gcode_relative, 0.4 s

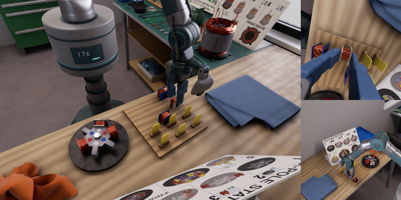R 571 296 863, 12 3 -99, 95 29 12, 30. Camera 994 7 1358, -65 26 -71, 34 94 3

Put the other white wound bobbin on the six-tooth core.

G91 G1 X-1.9 Y-1.0 Z-4.2
